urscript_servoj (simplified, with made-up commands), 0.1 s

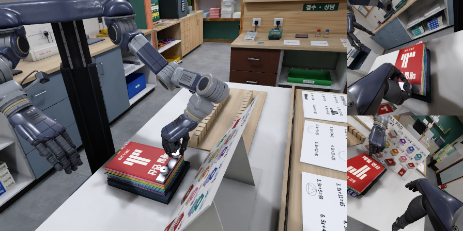R joints 23 66 -51 76 58 -80 -8, 605 -79 201, 1 0 -100, 73 69 0, 96, tips 15 -12 123, 21 106 124, 4 106 125, -13 107 122, -28 104 102. L joints 26 63 -34 41 67 -105 -98, 573 235 88, 1 -1 -100, 19 98 0, 10, tips 15 -29 124, 16 -64 126, 7 -45 63, -10 -43 56, -22 -42 51. Torso joints 572. Base. Camera 1156 34 562, -83 29 -48, 36 93 -6
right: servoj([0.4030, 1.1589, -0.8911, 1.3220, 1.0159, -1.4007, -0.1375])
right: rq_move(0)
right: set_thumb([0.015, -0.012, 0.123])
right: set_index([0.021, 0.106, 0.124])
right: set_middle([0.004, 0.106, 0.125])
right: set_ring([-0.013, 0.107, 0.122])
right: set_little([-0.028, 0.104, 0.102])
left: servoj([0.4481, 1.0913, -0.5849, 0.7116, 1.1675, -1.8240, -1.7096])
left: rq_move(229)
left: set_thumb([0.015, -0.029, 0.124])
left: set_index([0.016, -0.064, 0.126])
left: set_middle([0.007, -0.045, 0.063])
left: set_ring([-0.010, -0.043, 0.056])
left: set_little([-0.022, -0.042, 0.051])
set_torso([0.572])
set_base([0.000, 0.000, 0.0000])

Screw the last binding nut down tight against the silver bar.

left: servoj([0.4474, 1.0958, -0.5850, 0.7062, 1.1659, -1.8281, -1.7034])
left: rq_move(255)
left: set_thumb([0.016, -0.036, 0.122])
left: set_index([0.017, -0.055, 0.123])
left: set_middle([0.007, -0.044, 0.064])
